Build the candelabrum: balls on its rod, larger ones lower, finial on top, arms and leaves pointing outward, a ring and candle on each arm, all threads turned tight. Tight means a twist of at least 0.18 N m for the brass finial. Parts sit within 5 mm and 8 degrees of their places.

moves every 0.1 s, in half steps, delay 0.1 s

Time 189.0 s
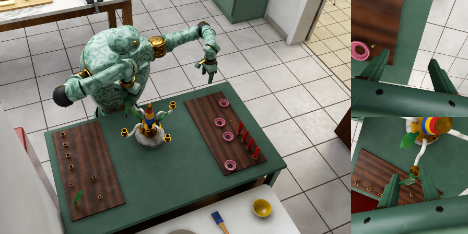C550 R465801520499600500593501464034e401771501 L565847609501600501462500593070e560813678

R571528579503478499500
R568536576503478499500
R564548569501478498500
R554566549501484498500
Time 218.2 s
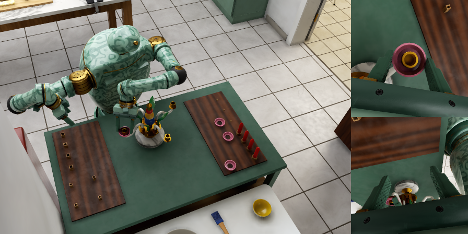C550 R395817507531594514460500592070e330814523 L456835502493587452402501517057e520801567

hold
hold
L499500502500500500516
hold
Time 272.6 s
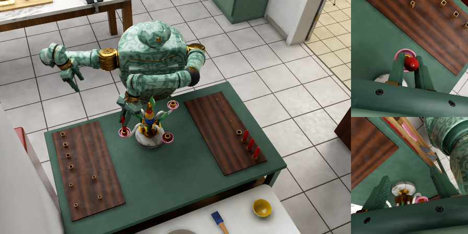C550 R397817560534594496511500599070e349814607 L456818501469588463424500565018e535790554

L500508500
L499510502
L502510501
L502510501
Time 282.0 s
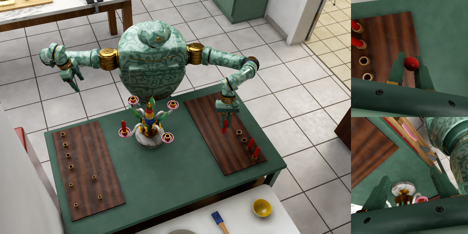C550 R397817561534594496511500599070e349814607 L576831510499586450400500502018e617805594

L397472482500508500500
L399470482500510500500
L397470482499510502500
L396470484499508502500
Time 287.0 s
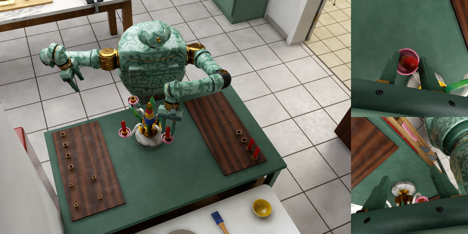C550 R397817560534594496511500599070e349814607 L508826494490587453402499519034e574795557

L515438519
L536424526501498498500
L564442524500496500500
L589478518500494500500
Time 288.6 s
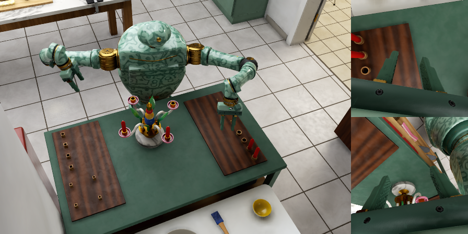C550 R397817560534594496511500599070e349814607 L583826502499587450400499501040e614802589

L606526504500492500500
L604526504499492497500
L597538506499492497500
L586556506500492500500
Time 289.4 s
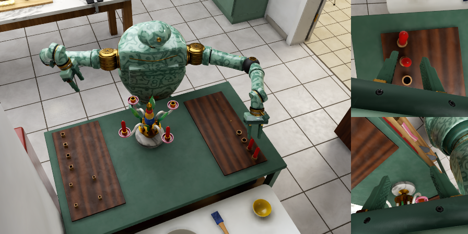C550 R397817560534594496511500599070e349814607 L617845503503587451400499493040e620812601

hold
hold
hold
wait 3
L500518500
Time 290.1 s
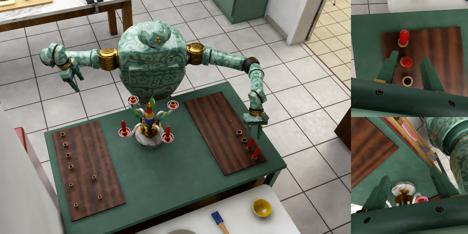C550 R397817560534594496511500599070e349814607 L617845503504587450400500492040e621812602

L500538500
L500548500
L499546502
L499540502
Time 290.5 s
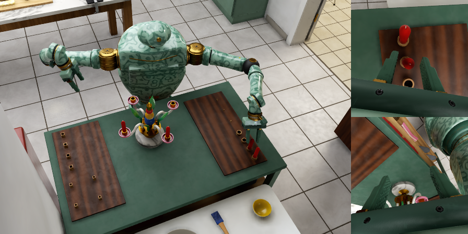C550 R397817560534594496511500599070e349814607 L617854503504587450400500492040e621815602

L501532503
L501518503
hold
hold
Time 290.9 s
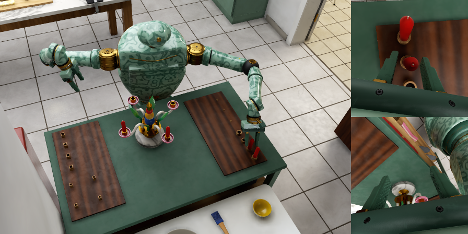C550 R397817560534594496511500599070e349814607 L617860503504587450400500492040e621817603

L500498500500500500476
hold
hold
hold
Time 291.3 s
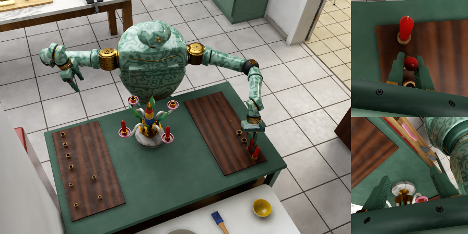C550 R397817560534594496511500599070e349814607 L617860503504587450400500492019e621817603

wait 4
L499496502
L499484502
L500470500500500500491
L500466500500500500491
L499472502500500500491
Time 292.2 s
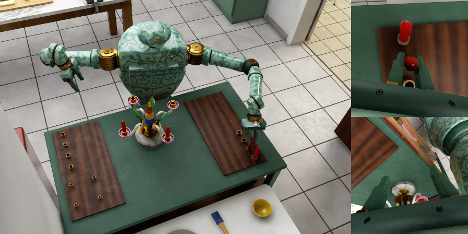C550 R397817560534594496511500599070e349814607 L617855503504587450400500492018e621816603

L500482500
hold
L500498500
hold
hold
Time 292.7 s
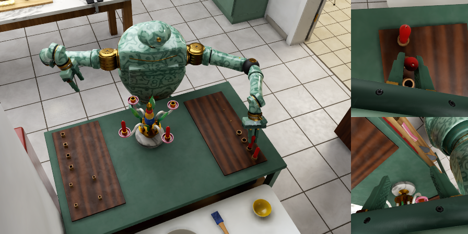C550 R397817560534594496511500599070e349814607 L617853503504587450400500492018e621815602

hold
L497476503
L490450505500502500500
L472428510500506500500
L453418515500510500500e497468497
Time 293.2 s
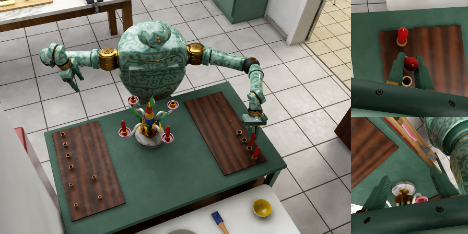C550 R397817560534594496511500599070e349814607 L615845504503587450400500494018e621813602

L439418520500514500500e497466501
L429424524502518501500
L424430526502520501500
L420432527502520501500
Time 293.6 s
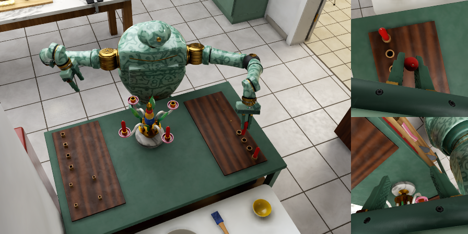C550 R397817560534594496511500599070e349814607 L601828508498587450400500505018e620807602

L415438530500520500500
L411446530499520502500
L406454533501520503500
L406458533502520501500
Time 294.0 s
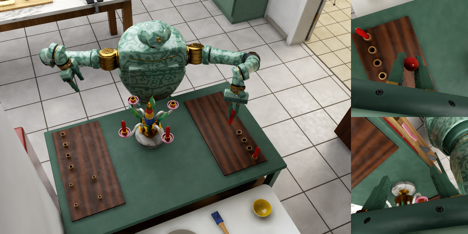C550 R397817560534594496511500599070e349814607 L583816514490586451402500519018e619802600

L403462534500520500500
L401468534500522500500
L401472535500522500500
L399476535501520503500
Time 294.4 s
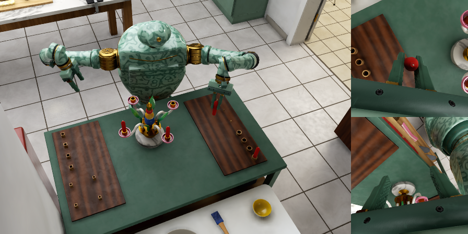C550 R397817560534594496511500599070e349814607 L562808522484587453406501534018e615796595

L398480537501520503500
L399482535500520500500
L398482537500520500500e464472461
L398484537499520502500e463474463
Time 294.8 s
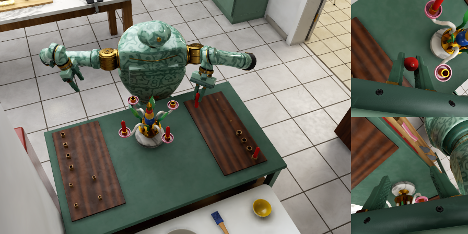C550 R397817560534594496511500599070e349814607 L540804529477587456412501547018e609791587

L398488537499520502500e456476459
L398490537501522503500
L399492535501522503500
L399492535499520502500
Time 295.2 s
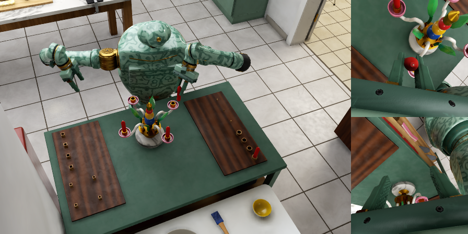C550 R397817560534594496511500599070e349814607 L518801537470587460420500560018e599785578

L398496537500520500500
L398500537500520500500
L398504537499520502500
L398508537499520502500
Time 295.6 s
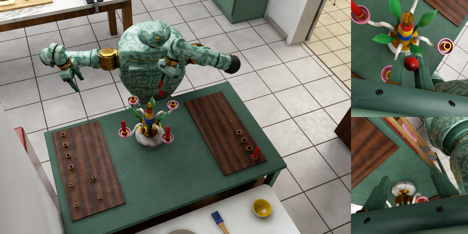C550 R397817560534594496511500599070e349814607 L498801544466587464429501570018e585780568

L401516535499520502500
L403526534499518502500
L412544531499514502500
L426556527501510503500
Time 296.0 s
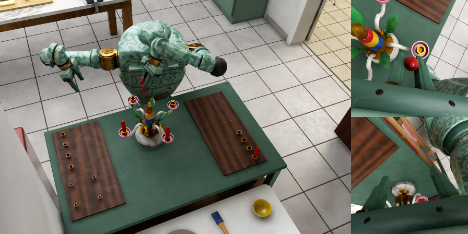C550 R397817560534594496511500599070e349814607 L474806553461587470440501580018e567779561

L452556518501506503500
L477546507499504502500
L493526502
hold
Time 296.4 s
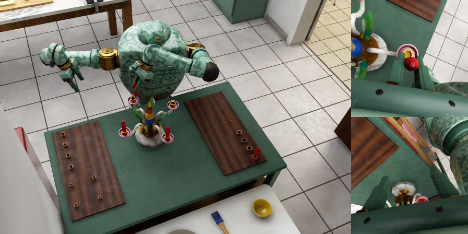C550 R397817560534594496511500599070e349814607 L465817556459586472444500583018e558783556

hold
hold
L498500499
L494502498
L492502498
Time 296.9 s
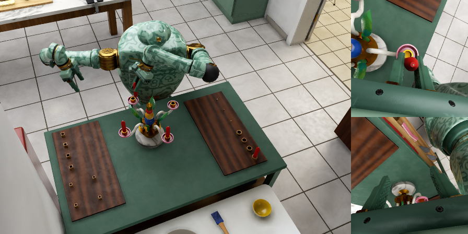C550 R397817560534594496511500599070e349814607 L465817556458586472444500583018e558784556

L491502495
L491502495499500497500
L490500497
L490500497
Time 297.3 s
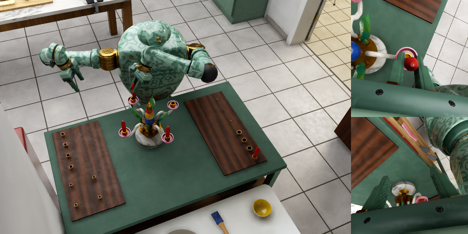C550 R397817560534594496511500599070e349814607 L463818555459587471444501583018e556784556

L492502498
L494504498
L498506499
L500508500
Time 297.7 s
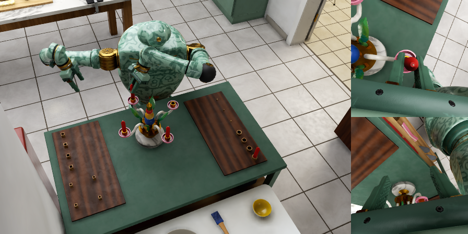C550 R397817560534594496511500599070e349814607 L461819554459587471444501583018e554784556

L500510500
L500510500
L501510503
L501510503
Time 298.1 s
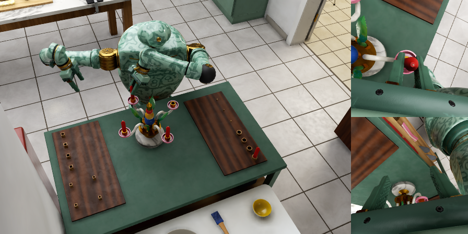C550 R397817560534594496511500599070e349814607 L461821554459587471444501583018e554785555

L500510500
L500510500
L501510503
L501510503
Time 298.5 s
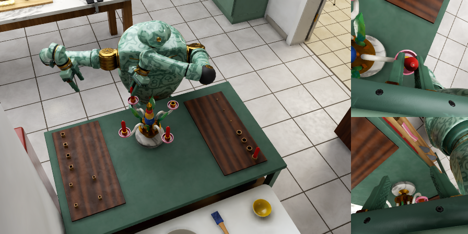C550 R397817560534594496511500599070e349814607 L461823553459587471444501583018e554787555

L500510500
L500508500
hold
hold
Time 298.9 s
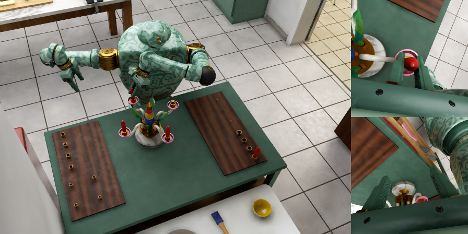C550 R397817560534594496511500599070e349814607 L461825553459587471444501583018e554788554

L499500502501500498516
hold
hold
L502498501
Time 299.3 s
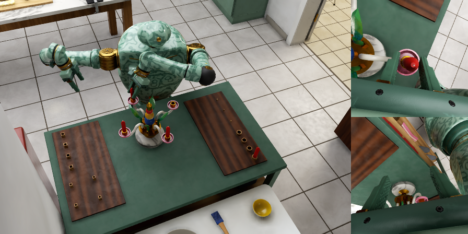C550 R397817560534594496511500599070e349814607 L461826554460587471444502583034e554788554

hold
hold
L501494503
L506476506
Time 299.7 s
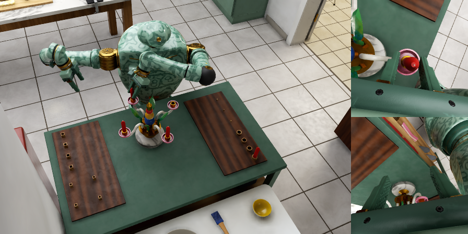C550 R397817560534594496511500599070e349814607 L461826554460587471444502583034e554788554

L514452509499498502506
L532432506500496500500
L552426500500494500500
L576450484500486500500
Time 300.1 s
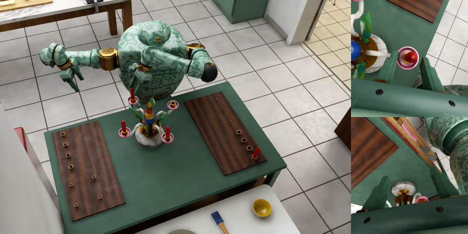C550 R397817560534594496511500599070e349814607 L465816555460587471443501582040e557783557

L594482469500480500500
L601506461500474500500
L602516457501470498500
L602518457501468498500
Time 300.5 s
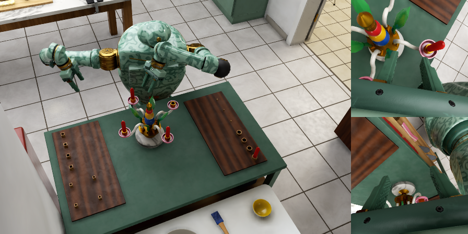C550 R397817560534594496511500599070e349814607 L484810549464586465432501573040e574781562

L603518455501468498500
L603518455500468500500
L604520456500468500500
L604520456501468498500
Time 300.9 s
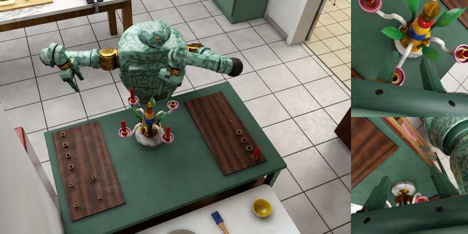C550 R397817560534594496511500599070e349814607 L506814539473587458417501556040e591786569

L604518458501468498500
L602518457501468498500
L604520456501468498500
L604518458500470500500
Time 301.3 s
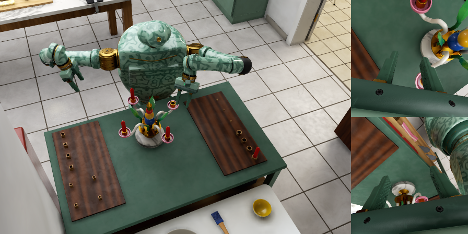C550 R397817560534594496511500599070e349814607 L528818529483587453406500535040e603791579

L604518458500468500500
L604518458499468497500
L604518458499468497500
L604518458500468500500
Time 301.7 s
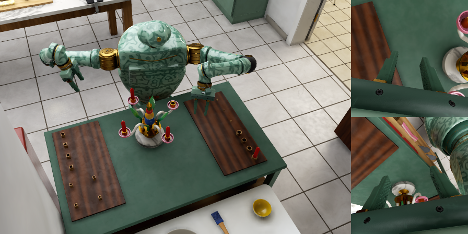C550 R397817560534594496511500599070e349814607 L551822520494587451401500512040e611796587

L604518458500468500500
L603518459499468497500
L603518459499468497500
L601518459498470499500
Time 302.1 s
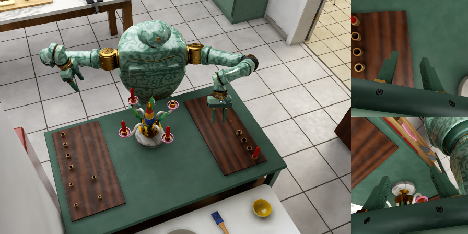C550 R397817560534594496511500599070e349814607 L573825511506587451401500489040e614799591

L604518458500470500500
L603518459501468498500
L603518459499468497500
L603518459499470497500
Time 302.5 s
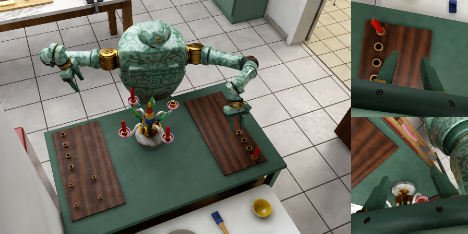C550 R397817560534594496511500599070e349814607 L595829502516587454406500466040e615802591

L601522461499470497500
L589540463498476499500
L573556469498484499500
L548558482499490497500
